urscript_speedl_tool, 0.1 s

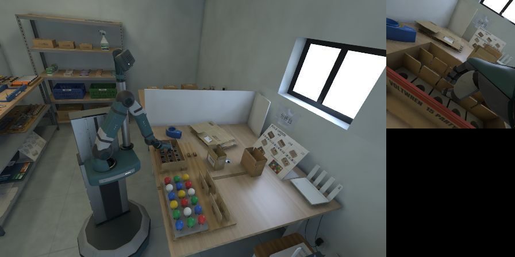R -123 929 1171, 1 96 27, 92 -11 36, 17, tips 16 31 124, 25 63 126, 6 62 125. Base. Camera 1761, 5 51 86, 100 -10 0

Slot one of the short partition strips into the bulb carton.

speedl(in_tool([0.000, 0.000, 0.000, 0.00, 0.00, 0.00]), a=5)
rq_move(205)
set_thumb([0.000, 0.000, 0.000])
set_index([0.000, 0.000, 0.000])
set_middle([0.000, 0.000, 0.000])
set_base([0.000, 0.000, 0.00])
